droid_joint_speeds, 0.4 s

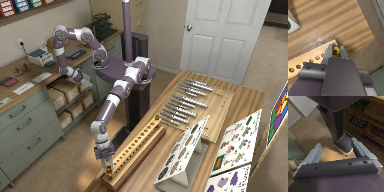R joints 40 27 37 114 0 50 0, 147 -261 151, -56 48 -68, 65 76 0, 94. L joints 9 84 -9 33 158 -54 -129, 709 357 172, 29 35 -89, 76 -65 0, 25. Torso joints 826. Base. Camera 1147 818 1147, -67 -38 -63, -49 87 0

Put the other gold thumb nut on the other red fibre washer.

[0.00, 0.00, 0.00, 0.00, 0.00, 0.00, 0.00, 0.00, 0.00, 0.00, 0.00, 0.00, 0.00, 0.00, 0.00, 0.56, 0.000, 0.000, 0.000, 0.000]
